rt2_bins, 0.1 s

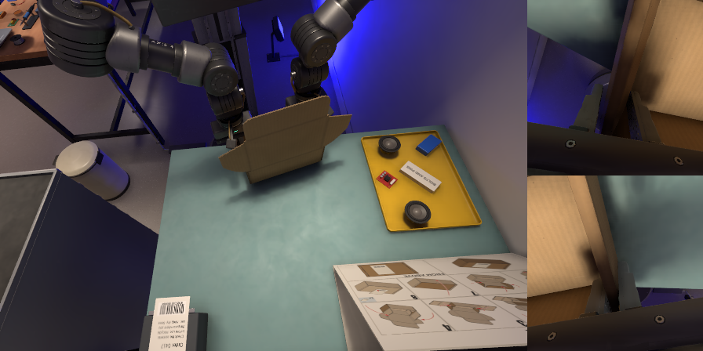R 467 -73 886, 0 0 -100, 1 -100 0, 9. L 465 142 888, 0 0 -100, 1 -100 0, 31. Base. Camera 944 -91 1522, -49 8 -87, 31 95 -9

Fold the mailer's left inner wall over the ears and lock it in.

0 128 128 128 128 128 128 255 128 128 128 128 128 128 255 128 128 128
